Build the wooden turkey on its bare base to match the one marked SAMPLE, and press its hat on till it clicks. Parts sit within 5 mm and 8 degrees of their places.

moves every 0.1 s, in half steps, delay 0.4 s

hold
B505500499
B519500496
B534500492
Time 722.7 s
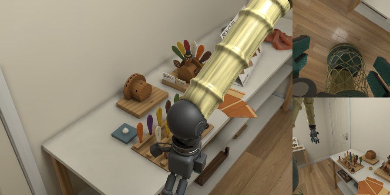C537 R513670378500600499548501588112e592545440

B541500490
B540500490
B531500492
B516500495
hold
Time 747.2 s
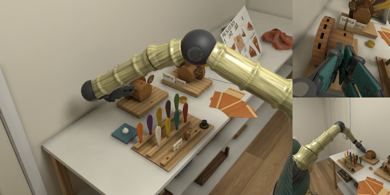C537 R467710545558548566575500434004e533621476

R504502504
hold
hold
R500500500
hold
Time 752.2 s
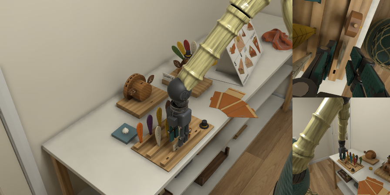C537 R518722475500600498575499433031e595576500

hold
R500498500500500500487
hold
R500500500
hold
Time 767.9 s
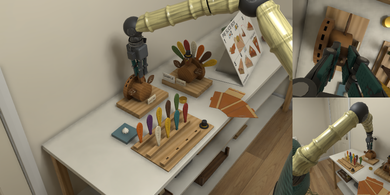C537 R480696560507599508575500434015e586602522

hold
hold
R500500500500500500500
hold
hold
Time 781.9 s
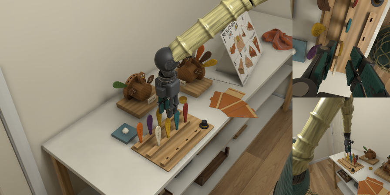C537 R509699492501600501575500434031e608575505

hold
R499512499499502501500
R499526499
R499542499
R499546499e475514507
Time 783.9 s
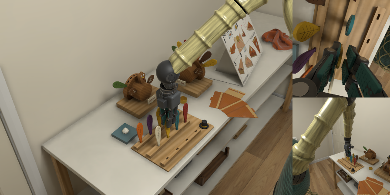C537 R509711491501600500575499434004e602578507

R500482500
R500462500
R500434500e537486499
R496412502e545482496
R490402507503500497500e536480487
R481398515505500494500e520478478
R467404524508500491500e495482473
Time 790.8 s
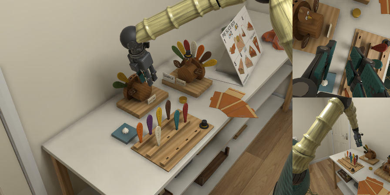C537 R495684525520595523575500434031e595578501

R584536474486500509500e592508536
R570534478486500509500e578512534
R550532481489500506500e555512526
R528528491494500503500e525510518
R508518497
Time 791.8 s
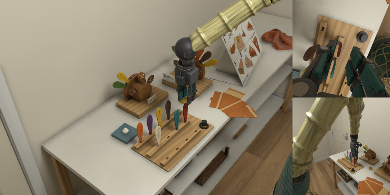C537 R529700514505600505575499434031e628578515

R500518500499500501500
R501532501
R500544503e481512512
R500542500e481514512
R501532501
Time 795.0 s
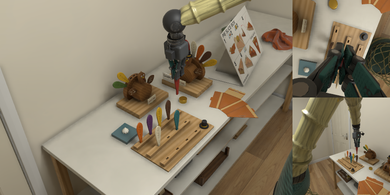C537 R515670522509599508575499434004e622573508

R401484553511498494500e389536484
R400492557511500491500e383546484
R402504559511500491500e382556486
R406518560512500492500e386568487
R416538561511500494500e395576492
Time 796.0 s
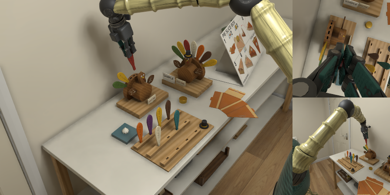C537 R466664551522595523575498434004e566598501

R503518503
hold
R500500500
hold
hold
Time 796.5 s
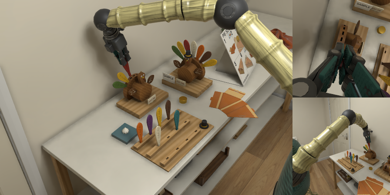C537 R463679558524593527575500434004e562604504

R501504501
R503508503501500499500
R503510503
R501510501
R501510501
R501510501
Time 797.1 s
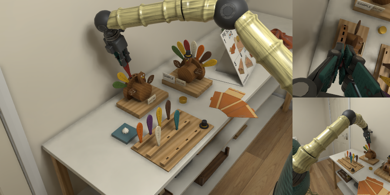C537 R463680559524593527575500434004e561604504

R501512501
R503518503
R499502501
hold
R500502500
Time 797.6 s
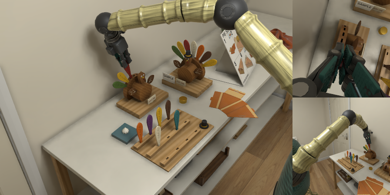C537 R464681559524593527575500434004e561604504

hold
hold
hold
hold
R499498499
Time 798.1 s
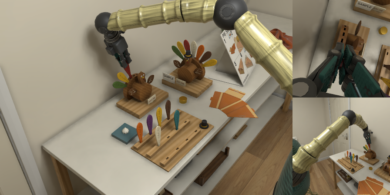C537 R464681559524593527575500434004e561604504

R498494496
hold
R500500497
R501508501
R501512501
R503510503
R503510503500500500500
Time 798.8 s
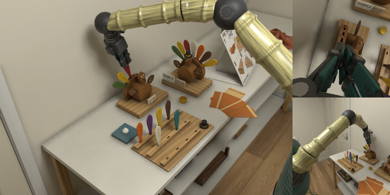C537 R463681559524593527575500434004e561604503

R503510503
R503510503
R501508501
R501510501
R503510503
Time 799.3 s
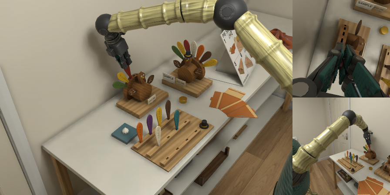C537 R464684559524593527575500434004e561605504

R503510503
R501508501
hold
hold
R500500500
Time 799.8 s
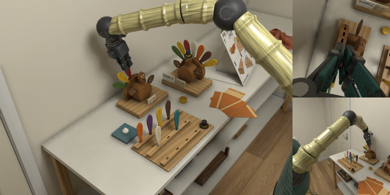C537 R464686560524593527575500434004e561605505

hold
hold
hold
R500500500500500500510
hold
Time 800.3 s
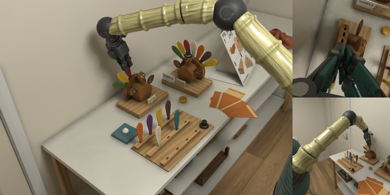C537 R464686560524593527575500434004e561605505

hold
hold
R500496497
R496484493
R491466489
R487442482
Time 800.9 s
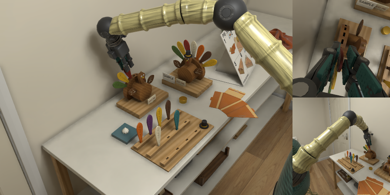C537 R464687560524593527575500434016e561605505

R485432475
R489440468499500501500e502482483
R500456456496500502500e515474490
R518480434494500503500e535456489
R532498415496500504500e549442486
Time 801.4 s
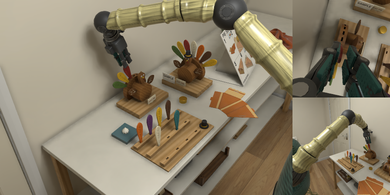C537 R462676557524593527575500434016e560603501

R539510405495500506500e556442487
R542518405492500506500e553448490
R543526407490500505500e551454490
R545530405492500506515e546458491
R545530408492502506500e544464491
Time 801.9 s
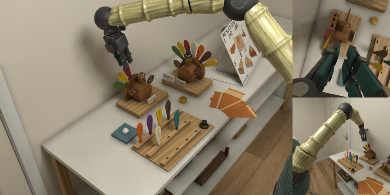C537 R467671538520595524576500434016e570591497

R545534411493502504500e539470493
R545536411493500504500
R544538409490500505500
R546538409490500505500e531478493
R545540414492500506500e528482493
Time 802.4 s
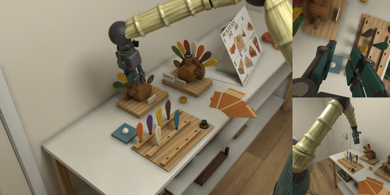C537 R479679514516597518575500434031e582579494

R545544416492500506500e524484492
R542544419493500504500e517488491
R536542429493500504500e508492494
R526540448494500503500e503496497
R516532471
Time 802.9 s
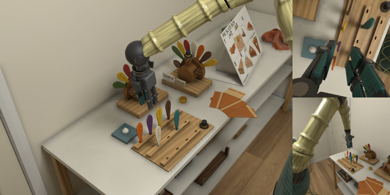C537 R492690491511599512575500434031e590573490

R508524488497500500500
R504512496
hold
hold
hold
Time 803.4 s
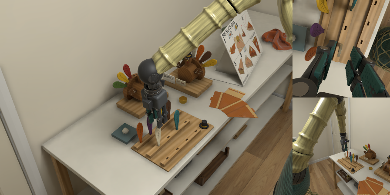C537 R498700479508599508575499434031e590572489

R499512501
R500526503
R502540504501502501500e483512506
R502544504e482514508
R503536503499500501500e485512505
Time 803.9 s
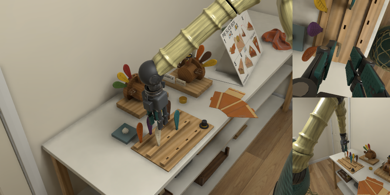C537 R498701479508599508575499434031e590572489

R501524501e490506502
Re494504500
R500504500
R500500500500500500487
hold
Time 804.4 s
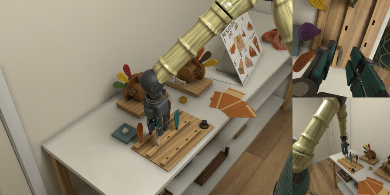C537 R499711480508599508575499434031e585575490

hold
hold
R501500499500500500482
hold
hold
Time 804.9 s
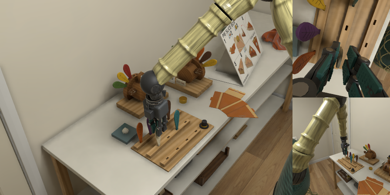C537 R499711480508599508575499434018e585576490

hold
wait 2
R500480500
R500458500e523486499
R500430500e537480499
R499412501e545476498
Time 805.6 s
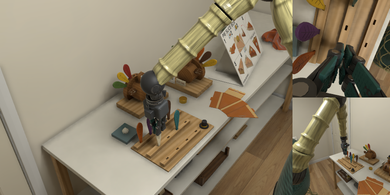C537 R499711480508599508575499434004e585575490

R496402513e548480501
R493402529e544484506
R486410550e535494516
R480420569e523502522
R474432580e512510525
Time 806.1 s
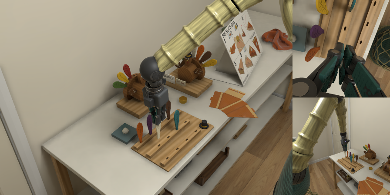C537 R499692481507599508575500434004e595570490

R475436586e505514524
R475442589e499516524
R472446592e494518524
R471452593e487520523
R471454596e482522525
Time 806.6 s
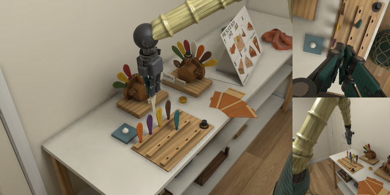C537 R493671499507599507575499434004e602571496

R471458596e478524523
R472458597e472528521
R471462599e467532521
R469466597e461534521
R468472599e455538521
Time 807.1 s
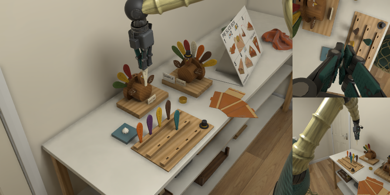C537 R486657524507599507575499434004e599577503

R470478600e450544522
R470488600e444552522
R471502596
R474526577
R482550554
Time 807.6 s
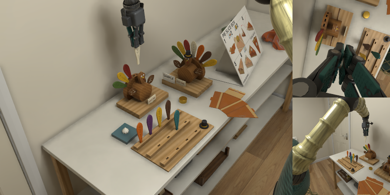C537 R478648551507600507575499434004e588587509

R491576527
R496594507e501522523
R499594499e506520522
R499578499e505516518
R501556499
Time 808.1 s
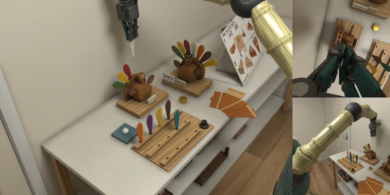C537 R472657569507599507575499434004e577599514

R500536497
R500516497
hold
R500498500
hold
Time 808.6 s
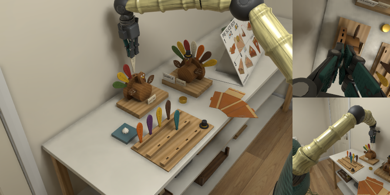C537 R472676569507599508575500434004e578603518

hold
R500504500
R501508499
R501510499
R500510500
R500510500
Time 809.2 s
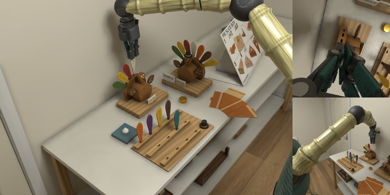C537 R472677569507599508575500434004e578603518

R499510499
R500514497
R500518500
R499500501
R499500501
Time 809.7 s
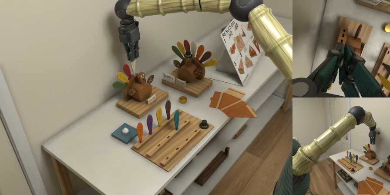C537 R472679569507599508575500434004e578604518

hold
hold
hold
hold
hold
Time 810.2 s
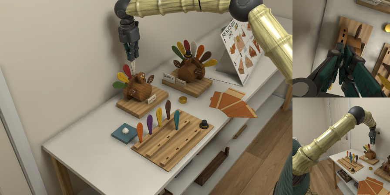C537 R472679569507599508575500434004e578604518

R501494499500498500500
R501490499501498499500
R501492499
R500502497
R501510499
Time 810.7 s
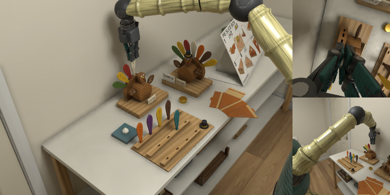C537 R472679569507599508575500434004e578604518

R500512500
R500510500
R500516500
R500520500
R499500501
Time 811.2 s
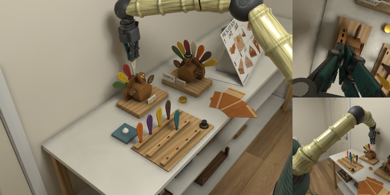C537 R472679569507599508576500435004e578603518

R499500501
hold
hold
hold
hold
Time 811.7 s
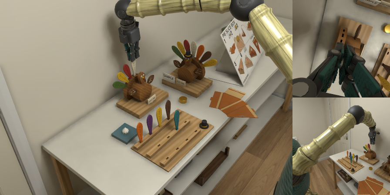C537 R472679569507599508576500435004e578603518

R501498499
R501496499
R499494499
R499492499499500501500
hold
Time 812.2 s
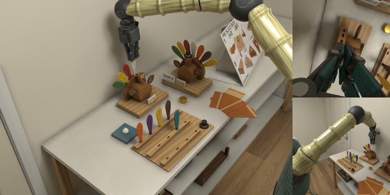C537 R472679569507599508576500435004e578603518

hold
hold
R499498499
hold
hold
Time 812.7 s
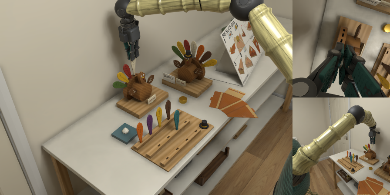C537 R472678569507599507576500435004e578603518

R500500497
R500504497
R499508499
R500510500
R500510500
R501510499
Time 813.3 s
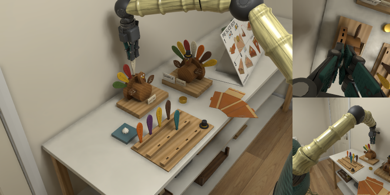C537 R472678569507599508576500435004e578603518

R500510500
R500510500
R500512500
R500512497501500499500
R500510497
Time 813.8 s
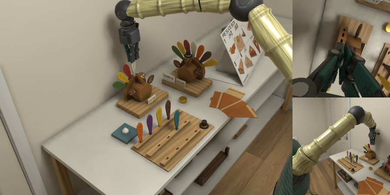C537 R472681569507599507576500435004e578604518

R500510500
R500510500
hold
hold
R500500500
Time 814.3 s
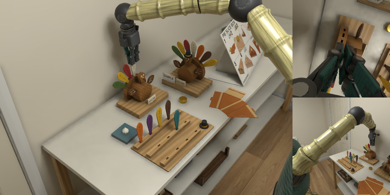C537 R472684569507599508576500435004e577604518

hold
hold
hold
R500500500500500500510
hold
hold
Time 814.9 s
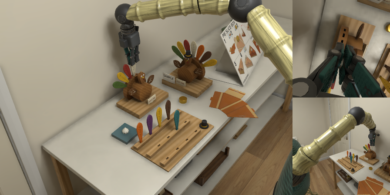C537 R472685569507599507576499435004e577605518

R500498497
R500492497
R498478496
R497460494
R496438493
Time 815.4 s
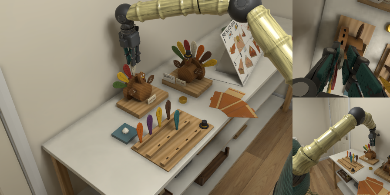C537 R472685569507599507576499435016e577605518

R497428489
R498438479e504480484
R499458460501500499500e509476484
R501480435e515464478
R505498412e520456472
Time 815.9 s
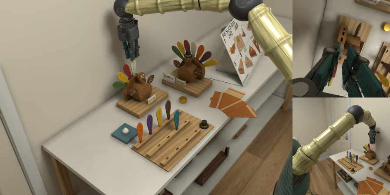C537 R471673568507599507576500435016e577601515

R508514398501500499500e520458470
R509524396e516462468
R508530398501502499500e510466469
R509532399501502499515e507470469
R509534399e502472469
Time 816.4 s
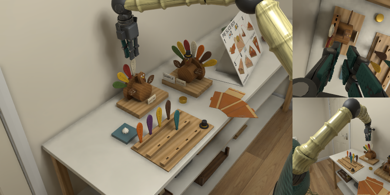C537 R472669549508599509576500435016e581591509

R509536399500500497500e499476469
R509538402
R509540402
R509540402500500500500e489484465
R511544403501500499500e486488465
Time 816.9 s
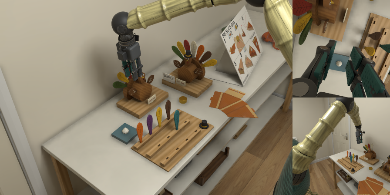C537 R475678522509599511575500434031e583583500

R511548406e480490462
R508546415e479492464
R509544426500500500500e479496470
R508540445e481500479
R506534470499500499500e484504491
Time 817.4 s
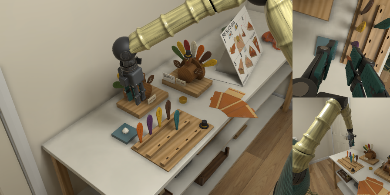C537 R478690496511599512575500434031e579578489

R502522489e490506499
R503510497e496504502
R501502499500500500500e500502503
hold
hold
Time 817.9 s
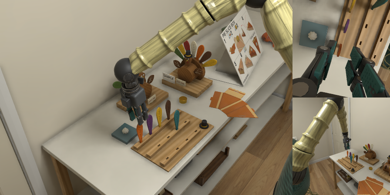C537 R480700484512599512575499434031e575578484

R500512503
R500526506
R502540507
R503546506
R504538504e488512508
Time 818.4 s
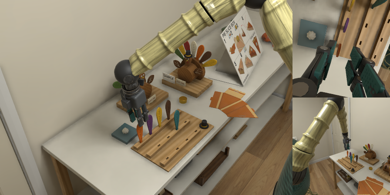C537 R480701484512599512575499434031e574579484

R503524503e495508509
hold
hold
R501500499501500501487
hold
